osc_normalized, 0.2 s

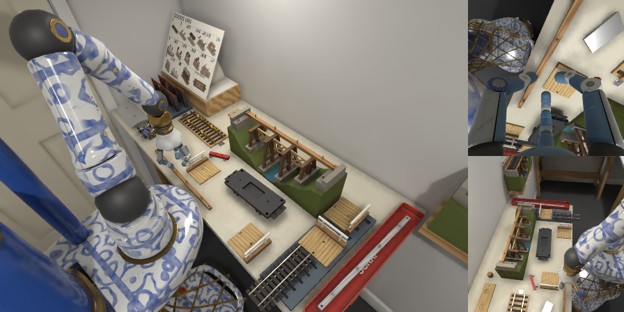R 312 187 96, 2 -1 -100, 98 -21 2, 34, tips 0 -25 146, 21 12 147, -22 13 147. Base. Camera -23 -452 778, 49 51 -71, 64 -76 -10

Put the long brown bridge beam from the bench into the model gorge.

[-0.010, 0.075, -0.201, -0.004, -0.003, 0.048, 0.53, 0.000, 0.000, 0.000, 0.000, 0.000, 0.000, 0.000, 0.000, 0.000, 0.000, 0.000, 0.000]
